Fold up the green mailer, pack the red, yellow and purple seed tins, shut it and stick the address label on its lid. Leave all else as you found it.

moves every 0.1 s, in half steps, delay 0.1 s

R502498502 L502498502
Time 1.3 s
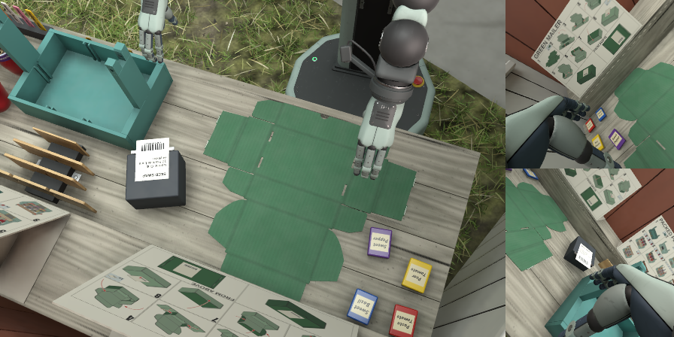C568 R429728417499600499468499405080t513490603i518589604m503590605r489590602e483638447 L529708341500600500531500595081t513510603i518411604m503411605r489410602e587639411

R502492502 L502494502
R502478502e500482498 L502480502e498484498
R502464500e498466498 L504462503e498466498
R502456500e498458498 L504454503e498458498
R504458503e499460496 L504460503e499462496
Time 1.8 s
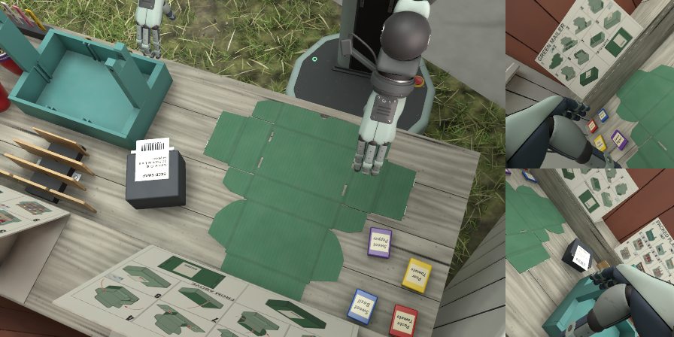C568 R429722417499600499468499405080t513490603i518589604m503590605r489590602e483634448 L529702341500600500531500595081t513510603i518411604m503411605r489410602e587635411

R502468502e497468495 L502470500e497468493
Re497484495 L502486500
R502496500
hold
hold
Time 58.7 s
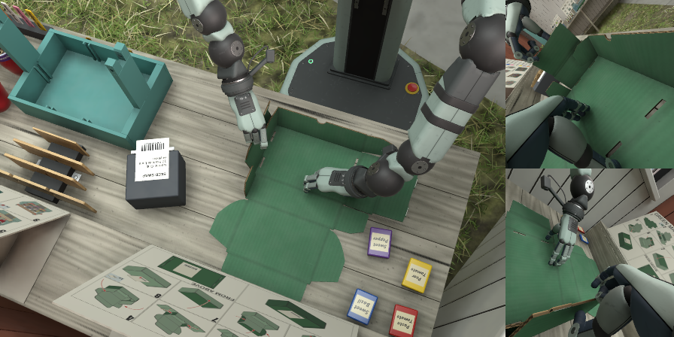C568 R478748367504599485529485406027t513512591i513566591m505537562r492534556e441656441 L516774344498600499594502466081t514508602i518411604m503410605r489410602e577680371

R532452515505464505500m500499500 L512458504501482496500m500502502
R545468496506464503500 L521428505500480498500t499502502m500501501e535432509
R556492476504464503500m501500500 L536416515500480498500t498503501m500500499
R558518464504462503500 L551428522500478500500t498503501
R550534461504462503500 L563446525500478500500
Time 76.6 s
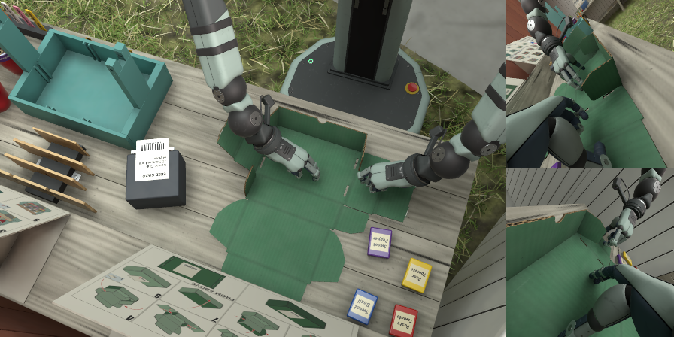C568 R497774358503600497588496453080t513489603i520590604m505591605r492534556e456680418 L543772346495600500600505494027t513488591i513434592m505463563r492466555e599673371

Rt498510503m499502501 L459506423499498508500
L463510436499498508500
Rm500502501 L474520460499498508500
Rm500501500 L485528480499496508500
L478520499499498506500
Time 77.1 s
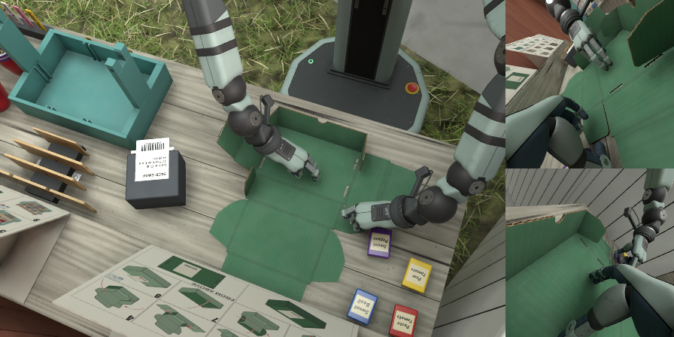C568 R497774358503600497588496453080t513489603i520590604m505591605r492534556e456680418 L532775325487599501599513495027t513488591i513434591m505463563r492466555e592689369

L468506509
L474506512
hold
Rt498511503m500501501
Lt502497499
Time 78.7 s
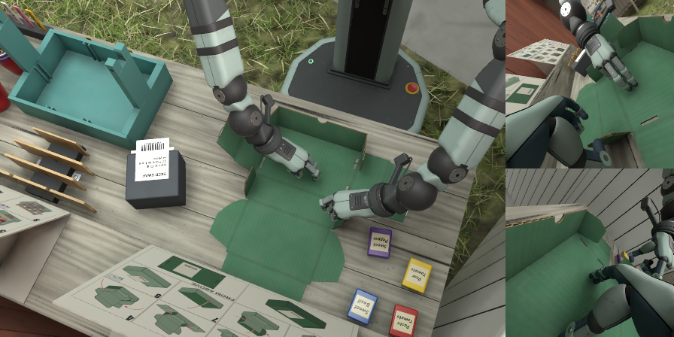C568 R497774358503600497588496453080t512489603i520590604m505591605r492534556e456680418 L520763328485599500599515496024t514485589i513434591m505463563r492466555e589681369

L463516517t501501501e478510501
Rt499513503m500499501 L463522517t500503501e474514500
L463518515t499503501
Rt498513503 L465514515t498503501
Rm499498501 L465524515t498503501
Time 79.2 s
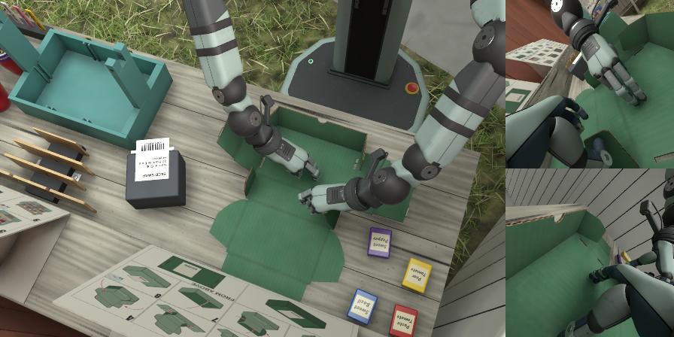C568 R497774358503600497588496453080t513489603i520590604m506591605r492534556e456679418 L509766333485599501599515496025t515485590i513434591m505463563r492466555e582682370

L467530515t498502501
L478522509t498502501
hold
Rm499497500
hold
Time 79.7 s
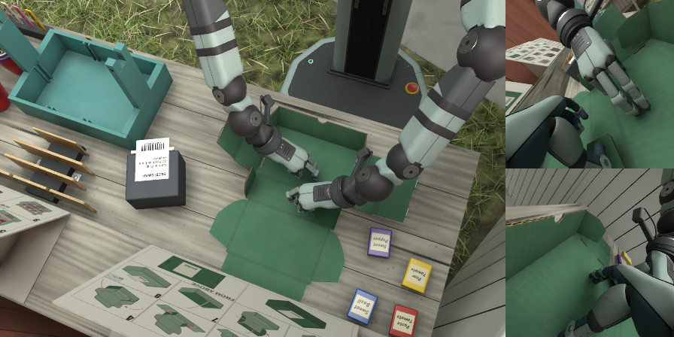C568 R497774358503600497588496453080t513489603i520590604m505591605r492534556e456679418 L503770335485599500599515496027t513488591i513434591m505463563r492466555e577686370

hold
Lt501500500
Rt498514503 L500502498
L501502496
Rm500497502
Rm500496502 Lt500499499
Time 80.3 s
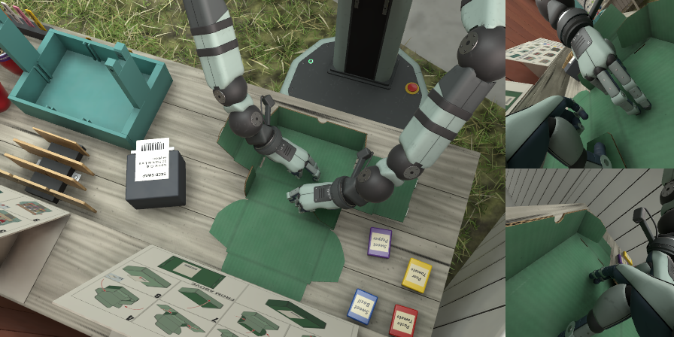C568 R497774358502600498588497453080t513489603i520590604m505591604r492534556e456679417 L503771335485599500599515496028t513489591i513434591m505463563r492466555e577687370

hold
Rt498514503
L505496495t501500500
L510486485t500499500
Rt498515503m500495502 L522478477t500500501
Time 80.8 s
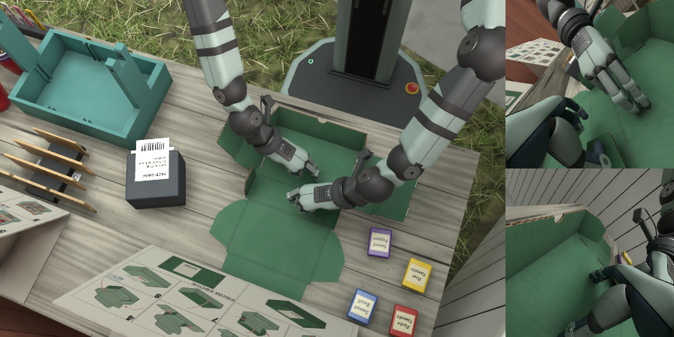C568 R497774358503600497588496453080t513489603i520590604m505591605r492534556e456679418 L504770335485599500599515496027t513488590i513434591m505463563r492466555e577686370

L538476473
L544480476503506496500
L538492487507518491500
L531498492510526485500
L527500494511528481500
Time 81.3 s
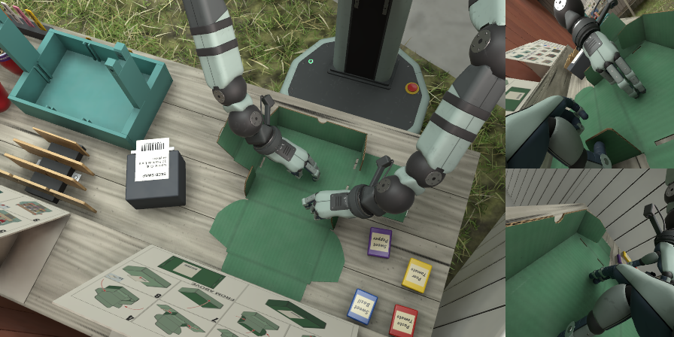C568 R497774358503600497588496453080t513489603i520590604m505591605r492534556e456679418 L513765329488599503599513490027t513488591i513434591m505463563r492466555e581685370

Rm499494501 L527500494511528481500
L529502496511530483500
L523500497508522487500
L510500499505510493500
Rt497515503
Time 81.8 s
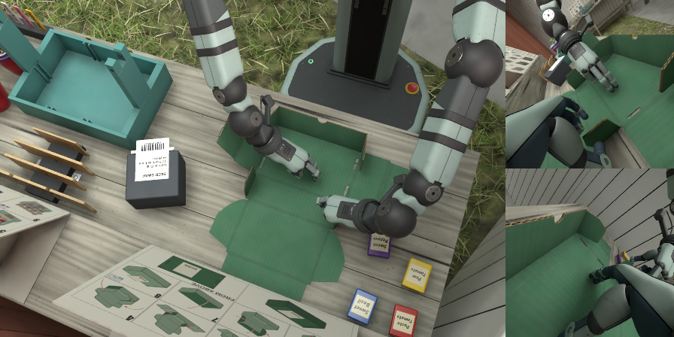C568 R497774358503600497588496453080t513489603i520590604m505590605r492534556e456679418 L520765328504599513595500468027t513488591i513434591m505463563r492466555e574696371

Rt497514503
Rt497513503
Rm500494502
hold
Rm500494502 L500500502
hold
L502500502
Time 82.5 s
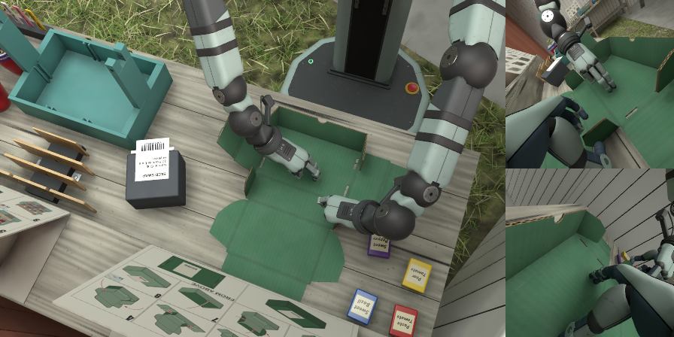C568 R497774358503600497588496453080t513488603i520590604m505590605r492534556e456679418 L520765328506599514594499465027t513488591i513434591m505463563r492466555e573697371

hold
hold
hold
Lt500501503i500497505m500500504
Lt501507509i501490511m499497518
Lt501515513i503483513m499479536
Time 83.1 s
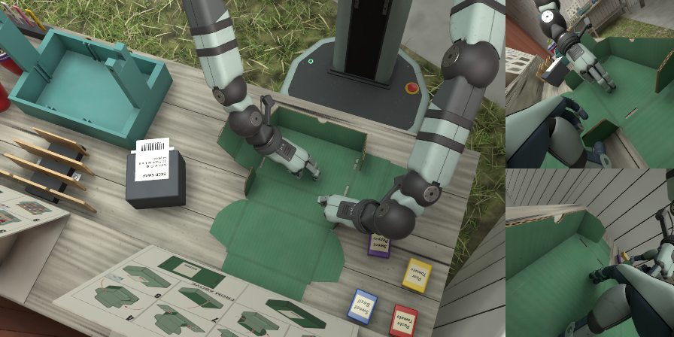C568 R497774358503600497588496453080t513488603i520590604m505590605r492534556e456679418 L521765328506599514594499465027t513488591i513433592m505463563r492466555e573697371

Lt501520509i504483508m500459537
Lt501516504i505488503m501451525
Lt499509500i505495500m501469509
Li503498500m501481501
hold
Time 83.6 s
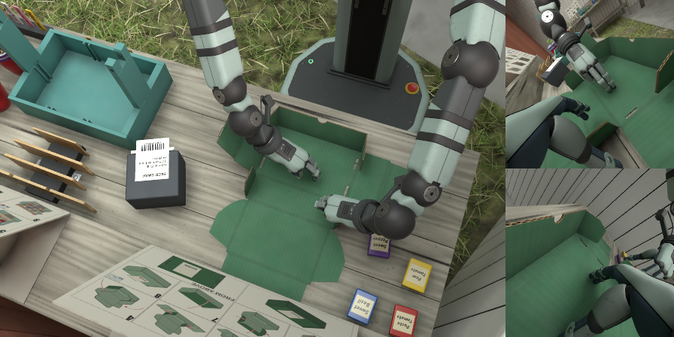C568 R497774358503600497588496453080t513488603i520590604m505590605r492534556e456679418 L521765328506599514594499465081t514509604i518411604m505418606r492466555e573697371

Lt499501500
Lt500496501i498501500m498507500
Rm500493502 Lt502487501i498505501m498515501
Lt503478503i499515503m497515501
Lt502476503i501515503m498512501
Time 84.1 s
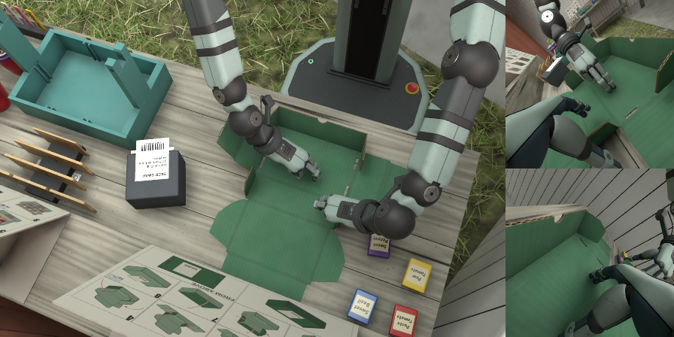C568 R497774358503600497588496453080t513488603i520590604m505590605r492534556e456679418 L521765328506599514594499465079t514507604i518413605m504417606r492466555e573697371

Lt501484502i501515502m499511501
Lt502483498i500515500m500510500
Lt502486498i499515500m501511500
Li499515498m501511499
Li499513498m501510499
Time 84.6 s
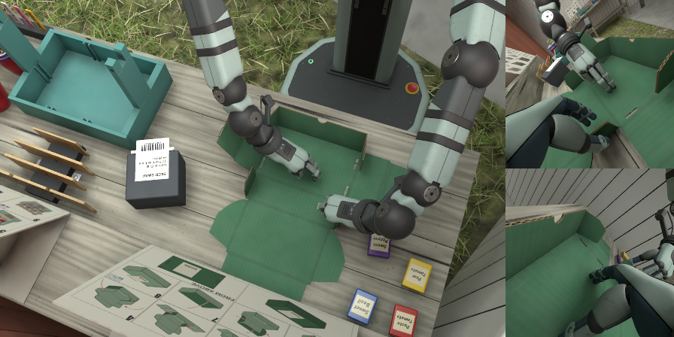C568 R497774358503600497588496453080t513488603i520590604m505590605r492534556e456679418 L521765328506599514594499465029t517477606i518436607m503435607r492466555e573697371

Lt500498499i500509498m500510498
Rm500494501 Li500505499m500508499
hold
hold
Lt495497500i502503500m502502500
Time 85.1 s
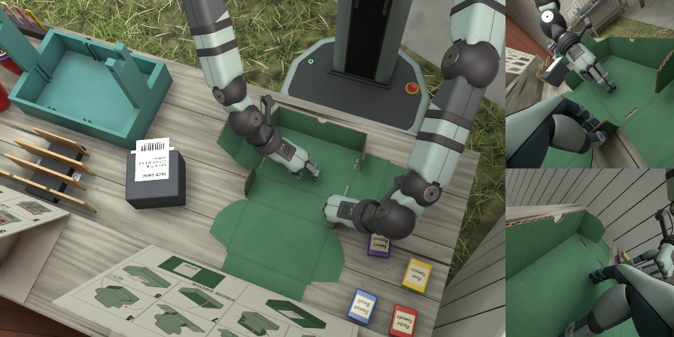C568 R497774358503600497588496453080t513488603i520590604m505590605r492534556e456679418 L521765328506599514594499465010t518472605i518450605m503449606r492466555e573697371

R497522506502500500500 Lt495495500i502504500m502505500
Li502504500
Lt498494500i500505500m501506500
Lt500494500i500505500m500505500
Lt500495498i499501499m500502498
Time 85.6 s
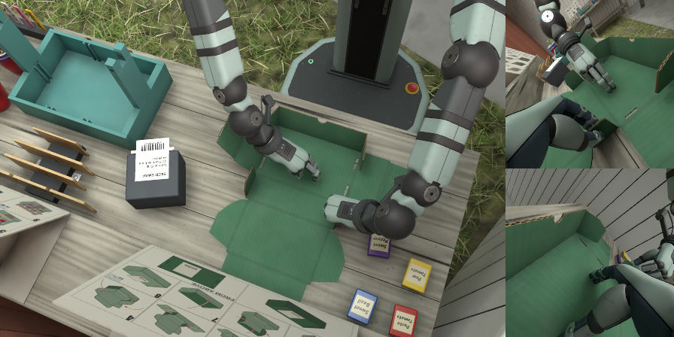C568 R497774358503600497588496453080t513488603i520590604m505590605r492534556e456679418 L521765328506599514594499465002t513468605i520454605m505454606r492466555e573697371

Lt501491496i499502498m499504497r500500498
Lt502486493i499504497m499506495
L499498504492500503500t502487495i499505498r500500498
L498496512480500509500r500500498
L502494516472500514500t501488496r500500498
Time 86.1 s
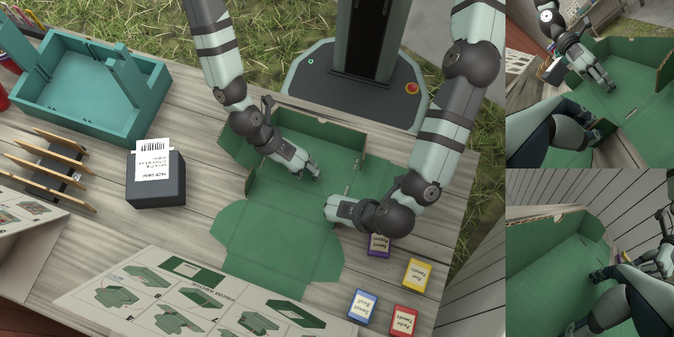C568 R497774358503600497588496453080t513488603i520590604m505590605r492534556e456679418 L520765329506599514594499465000t513466604i520455605m505454605r492466553e574694371

L505492521467500515500m500507497r500500498
L507494521465500515500
Rm499494502 L509496524465500515500r500500498
L509496524466500513500
L510498526466500513500
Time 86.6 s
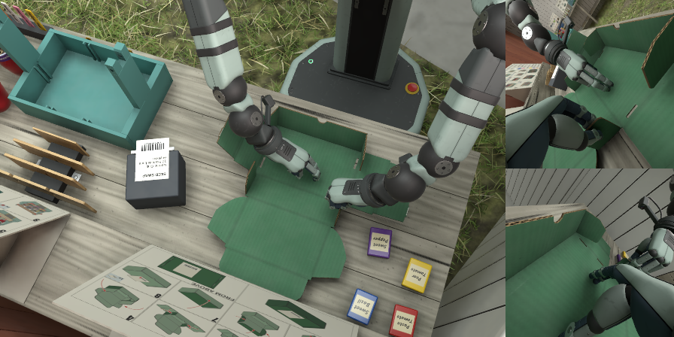C568 R497774358503600497588496453080t513488603i520590604m506590605r492534556e456679418 L521764332492598481594501466000t512466604i520455605m506455605r492466551e580672372

L508500525465500515500t503488495i499505498r500499498
Rm498493502 L509502524465500515500
L508504525466502513500
L508506527472502510500
Rm497493502 L508510527481500507500r500499499
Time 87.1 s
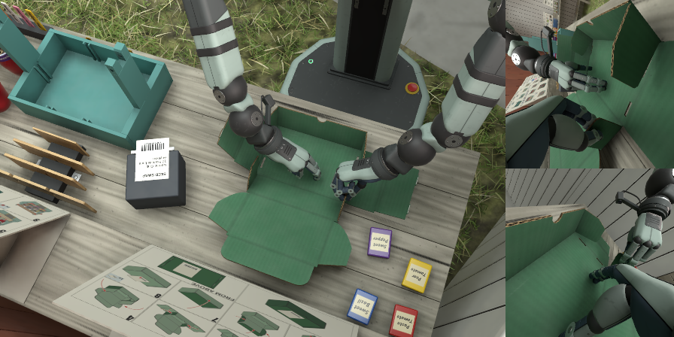C568 R497774358503600497588496453080t512488603i520590604m507590605r492534556e456679418 L523763337480585451594502465000t512466604i520455605m506455605r492465548e583665374

L510514526489500504500
L510516526
L508520525
Rt499513503 L507524523t505487495
Rm497493502 L507526521
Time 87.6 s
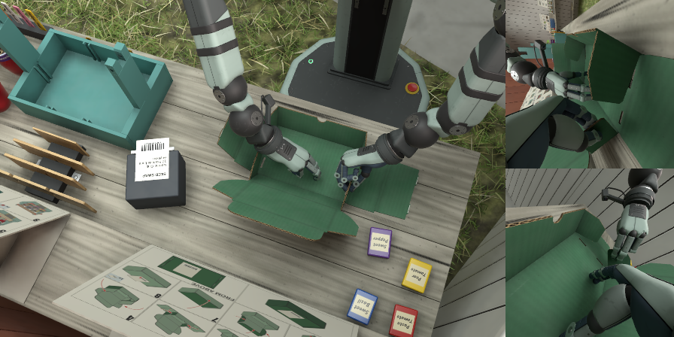C568 R497774358503600497588496453080t512489603i520590604m506590605r492534556e456679418 L526765342476578442594503465000t511466604i519456605m506455605r492464547e585666373

L508528517
L504530511
L501530504
Rt500513503m497492501 L500530500
L501526496
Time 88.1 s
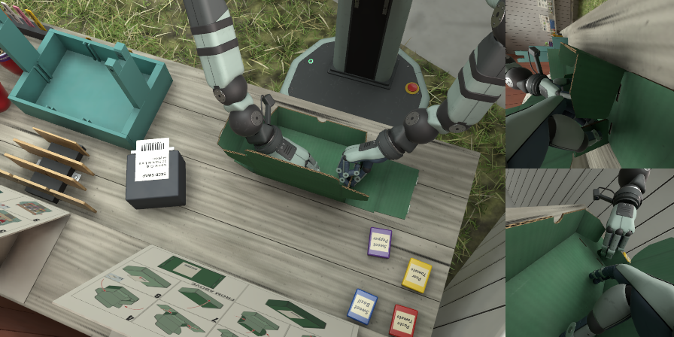C568 R497774358503600497588496454080t511489603i520590604m505590606r492534556e456680418 L527769347476578442594503465000t511466604i520455605m506455604r492464547e585669372

hold
hold
R495498503t501511503i500497501m498493501 L500514498502498498500
R495472503t501507502i500491501m500494500 L500514500t506480491i498509496m498510495
R500440500500504498500t501505501i500488502m502495500 L500512500500498498500t508470483i497514493m498514492
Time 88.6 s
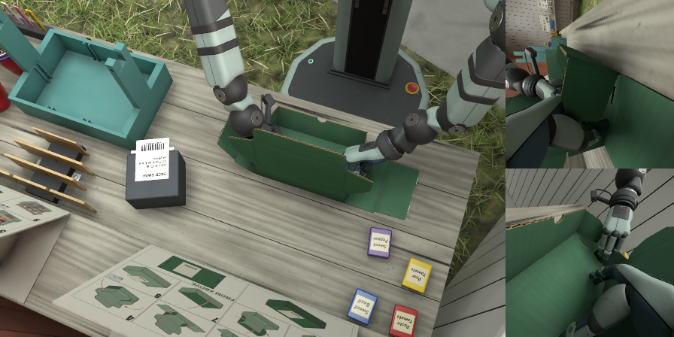C568 R497774358502600498588497453080t511492604i520589604m503587606r492534556e456679418 L527771347476578442594503466000t512466604i520455605m506455604r492464547e585671372

R503418505500510500500t501504499i500487500m502494499 Lt508469482
R512416518502520502500t500507499i500489500m501491499
R524424530504530503500t500509500i500490500m500490500 Lt508470483i498515493m499515492
R536444544504534503500t500510500i500496500m500489500
R546466557504536503500t500505500i500496500m500495500e506452525
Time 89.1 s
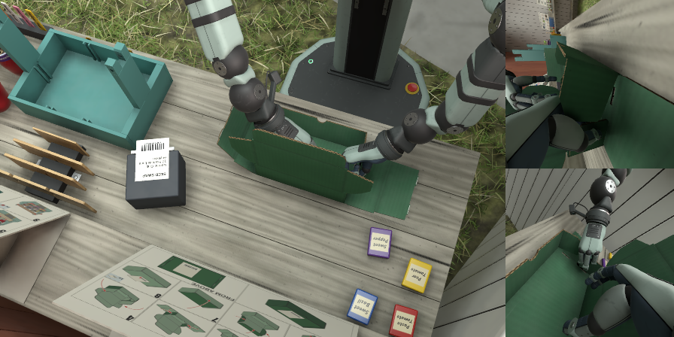C568 R499755361502600499580498441058t512503604i520571605m505576605r492534556e455661424 L527771347477578442594503467000t512465604i518456605m505455604r492464547e585670372

R551488566504536503500t500503500i500498500m500495500
R549506566504536503500t500499500i500499500m500499500 Li496513493
R539532550504534503500t501512499i500494500m500493499r500500498
R526552530502534502500t500501500i501500500m500499500r500500499
R512558514502530502500t500503500i500499500m500498500 Li501515493
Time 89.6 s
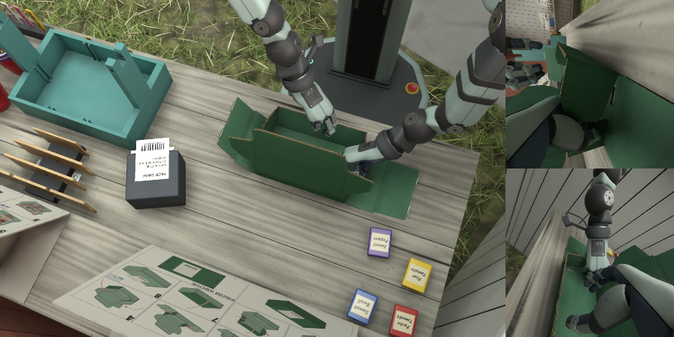C568 R511753377499600501556502417045t513509605i520567605m505568605r492534556e460653427 L527771347477578442594503467000t511465604i515456604m505456604r492464547e585670372

R504550503502524502500t500497500i500503500m500502501r500500501
R494530483
R486510470502504500500t500499500i500501500
R486498470
R489496478 Li497514493
